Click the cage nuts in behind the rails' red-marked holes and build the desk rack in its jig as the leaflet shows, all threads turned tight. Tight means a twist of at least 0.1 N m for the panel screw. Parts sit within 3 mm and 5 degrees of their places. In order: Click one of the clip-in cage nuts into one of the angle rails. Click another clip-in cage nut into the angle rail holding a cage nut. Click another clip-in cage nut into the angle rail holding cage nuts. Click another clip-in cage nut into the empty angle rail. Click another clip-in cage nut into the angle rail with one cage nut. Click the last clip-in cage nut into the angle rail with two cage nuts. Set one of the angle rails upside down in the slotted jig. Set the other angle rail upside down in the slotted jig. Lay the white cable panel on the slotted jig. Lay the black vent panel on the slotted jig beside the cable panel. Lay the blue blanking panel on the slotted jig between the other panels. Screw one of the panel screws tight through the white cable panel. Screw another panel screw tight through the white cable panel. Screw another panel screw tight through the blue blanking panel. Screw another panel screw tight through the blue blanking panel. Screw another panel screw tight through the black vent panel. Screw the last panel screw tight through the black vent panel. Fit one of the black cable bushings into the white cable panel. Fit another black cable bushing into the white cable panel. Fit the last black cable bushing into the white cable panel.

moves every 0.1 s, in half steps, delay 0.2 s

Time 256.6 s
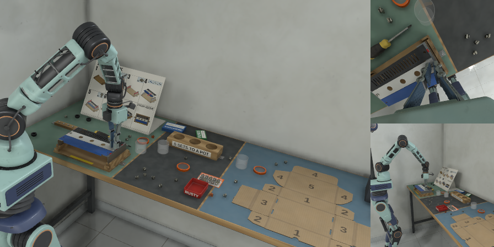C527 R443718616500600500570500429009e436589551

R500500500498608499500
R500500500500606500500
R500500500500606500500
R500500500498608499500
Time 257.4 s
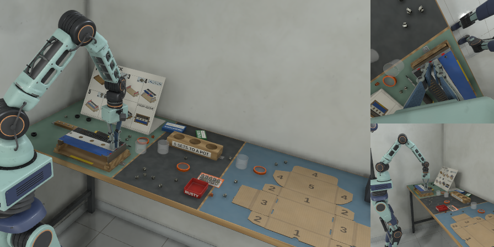C527 R443718616499600500426500433009e422582562

R500500500497606501500
R500500500499608502500
R500500500500608500500
R498500499498606499500
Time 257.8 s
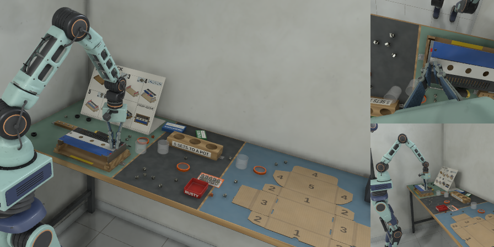C527 R443718616499600500400499507009e416581567

R498500499498608499500
R498500499500608500500
R498500499500608500500
R498500499499608502500
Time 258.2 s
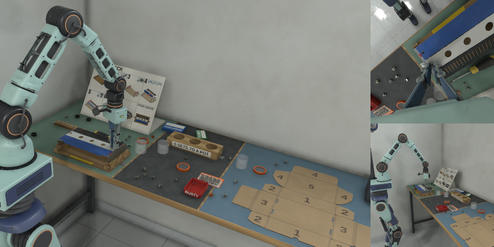C527 R443718616500600500436500577009e409581572

R498500499499606502500
R498500499500608500500
R498500499498606499500
R498500499498606499500
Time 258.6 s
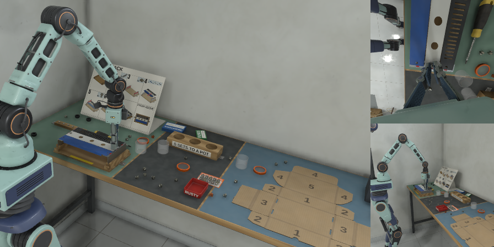C527 R443718616499600501512499599009e403581576

R498500499500608500500
R498500499500606500500
R500500500499606502500
R500500500497606501500
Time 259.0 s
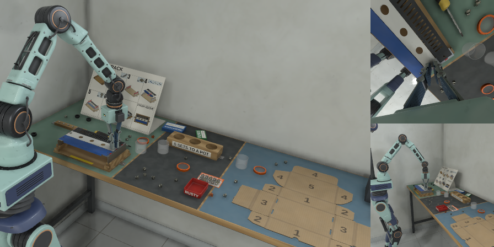C527 R443718616500600501580499560009e397582581

R500500500498608499500e471512523
R498500499498608499500
R500500500500600500500
R500500500500562500500
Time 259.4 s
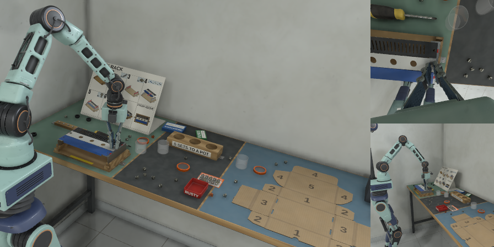C527 R443718616500600500599500485009e390585586

R500500500500522500500
hold
hold
R500498500500484500510
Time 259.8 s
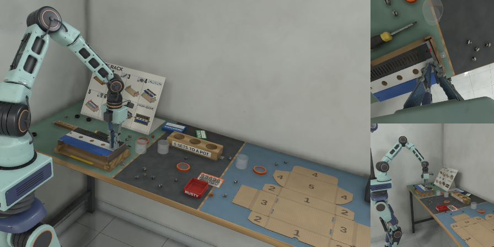C527 R443718616500600501586500449009e387587589

R500496500500464500508
R500496500500434500500
R500500500500408500500
R500500500500394500500
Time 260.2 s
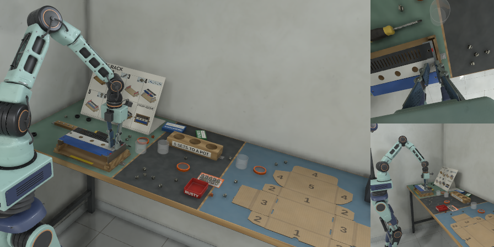C527 R443718616500600501594500465018e387586588

R500500500500394500500
R500500500500394500500
R500500500500394500500
R500500500500392500500
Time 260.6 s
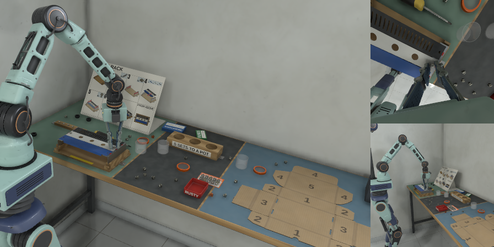C527 R443718616500600501591500541017e394583583

R500500500499392502500
R500500500499394502500
R500500500500394500500
R500500500500394500500
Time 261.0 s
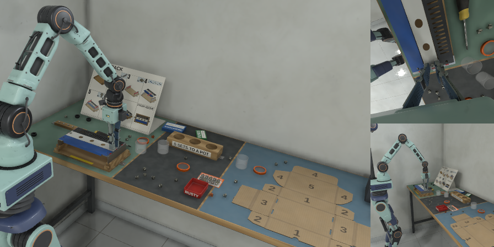C527 R443718616500600500534500594017e400581579

R500500500500394500500
R502500501502394501500
R500500500501394503500
R501500498499394502500
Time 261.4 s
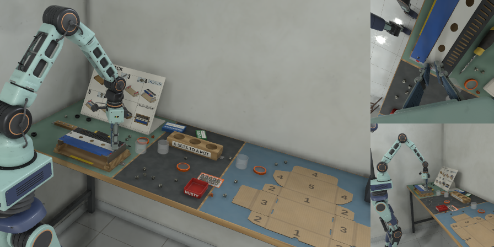C527 R443718616500600500456500590017e406581574

R500500500500394500500
R500500500500392500500
R500500500500392500500
R500500500500396500500
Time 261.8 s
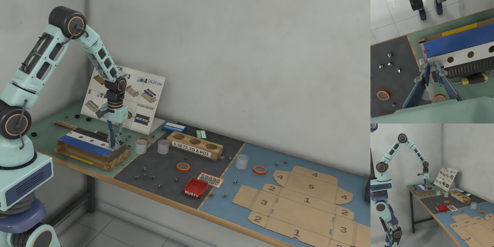C527 R443718616499600500402499521017e414581568

R500500500500394500500
R500502500502394501500
R500502500502392501500
R498500499500394500500
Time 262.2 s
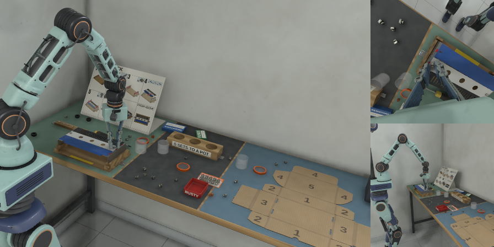C527 R443718616500600500412500453017e418581565

R498500499500392500500
R500500500500394500500
R502500501500394500500
R500500500500394500500
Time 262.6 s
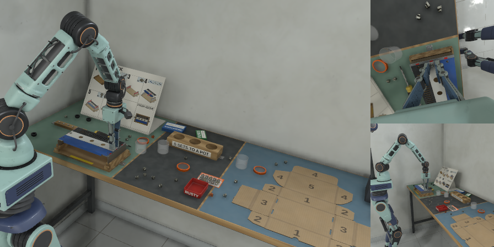C527 R443718616500600500472500404017e424583560

R500500500500392500500
R500502500500394500500
R499500502502394501500
R500500500499394502500
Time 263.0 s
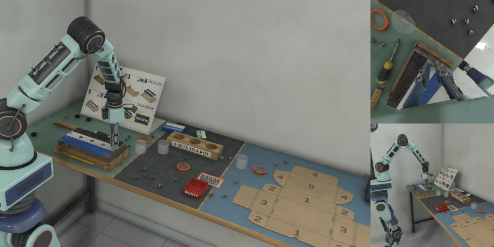C527 R443718616500600500549500413017e431586555

R500500500500398500500
R500502500500422500500e529522477
R500502500500450500500e528522479
R502502501502478501500
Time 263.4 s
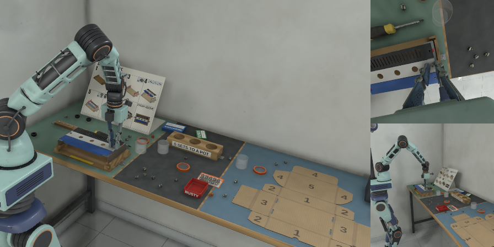C527 R443718616500600500596500471017e437590550

hold
R498500499500500500500
hold
R500500500500502500483
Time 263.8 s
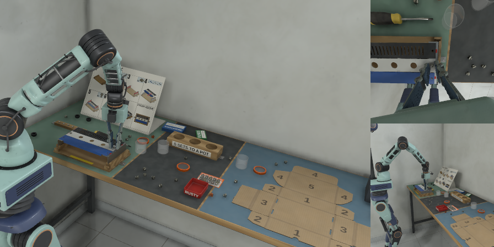C527 R443718616500600501599500486017e441593547

R500500500500516500500
R500500500500536500500
R500500500500566500500
R500500500500594500500
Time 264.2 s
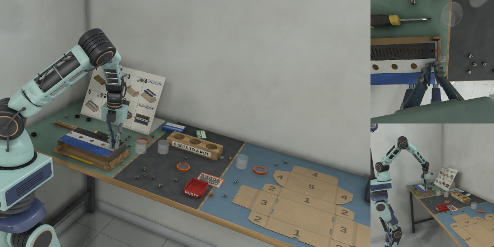C527 R443718616500600501596500473010e440592548

R500500500500608500500
R500500500498608499500
R500500500497608501500
R498500499499608502500
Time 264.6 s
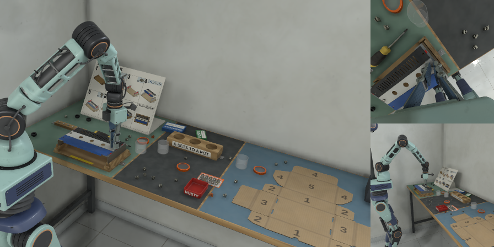C527 R443718616500600501561500420009e435588552

R498500499500608500500
R497500501498610499500
R497500501498608499500
R499500502498608499500
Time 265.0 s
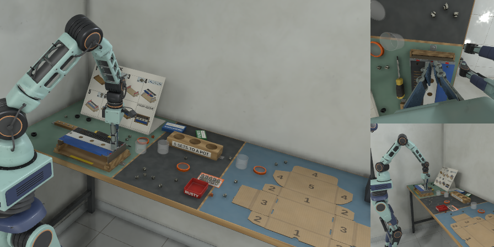C527 R443718616500600501483500401009e428585557

R499500502500610500500
R499500502500608500500
R499500502500608500500
R499500502499608502500
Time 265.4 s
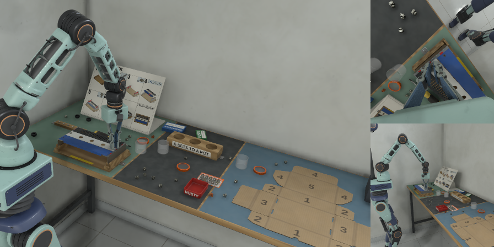C527 R443718616500600500417500444009e422582563

R499500502499608502500
R499500502500610500500
R499500502500610500500
R499500502500608500500
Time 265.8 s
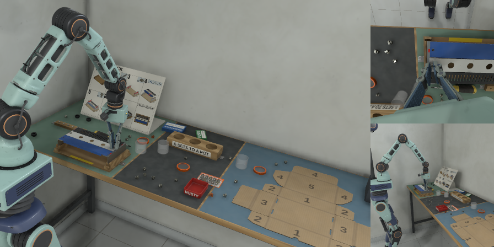C527 R443718616499600500403499522009e415581567

R499500502500608500500e478500517
R500500500500610500500
R500500500500610500500
R500500500500608500500
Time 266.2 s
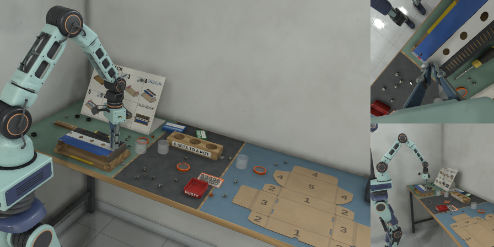C527 R443718616500600500450499586009e409581572

R500500500500608500500
R500500500499608502500
R500500500497610501500
R500500500498608499500
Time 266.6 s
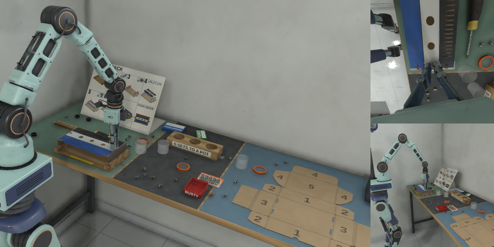C527 R443719616499600501538499592009e402581577

R498500499498608499500
R499500497500610500500
R499500497498610499500
R498500499498608499500
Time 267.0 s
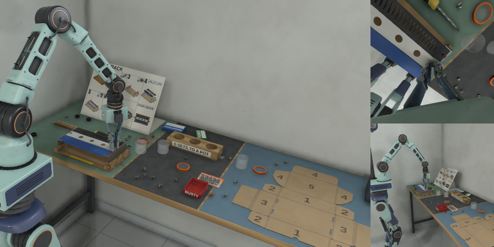C527 R443719616500600501594500535009e395583583

R498500499498608499500
R498500499500602500500
R498500499499564502500
R498500499499522502500
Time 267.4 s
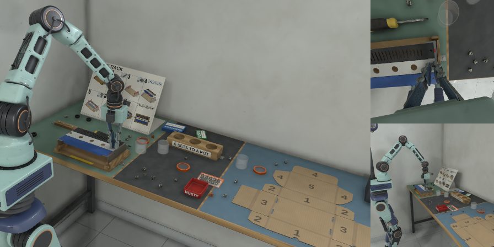C527 R443719616500600501594500466009e390585587

hold
hold
R498498499500484500510
R498496499500464500508
